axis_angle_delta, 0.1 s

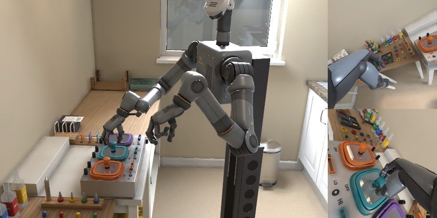R 568 -33 1012, 0 -1 -100, 96 29 0, 35, tips 17 21 124, 26 73 125, 6 73 124, -13 40 62. L 454 435 1240, 0 -1 -100, -100 -1 0, 36, tips 17 -20 124, 26 -73 124, 6 -73 124, -13 -40 67. Base. Camera 733 1464 1767, -25 -90 -36, -96 26 1

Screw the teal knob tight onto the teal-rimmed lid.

right position: 0.1 0.0 0.1; rotation: 0.02 0.02 1.00 27.0; gripper: 3.6; thumb: 0.0 0.0 0.0; index: 0.0 -0.1 0.0; middle: 0.0 0.0 0.0; ring: 0.0 0.0 0.4
left position: 0.1 0.1 -0.1; rotation: -0.51 0.82 0.27 0.1; gripper: 3.7; thumb: 0.0 0.0 0.0; index: 0.0 0.0 0.0; middle: 0.0 -0.1 0.0; ring: 0.0 0.0 0.0
base: 0.0 0.0 0.0
